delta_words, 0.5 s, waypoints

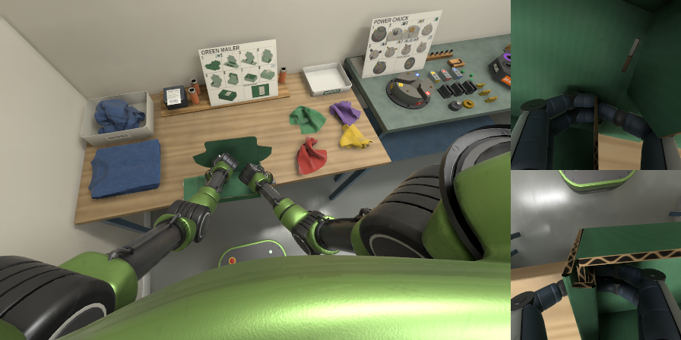R 24 985 369, -11 99 10, -98 -9 -18, 8, tips 0 -20 128, 12 5 128, -12 5 127. L -193 989 385, -4 100 9, -94 -1 -34, 0, tips 0 8 123, 12 -7 124, -12 -5 126. Base. Camera 1787, 0 91 42, 100 0 0

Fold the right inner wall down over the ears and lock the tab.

R down 2 tipaway 0 open 26t500490502i500516502m500515503 L left 1 down 14 near 8 tipleft 1t500492497i500506500m500504498 B500500500
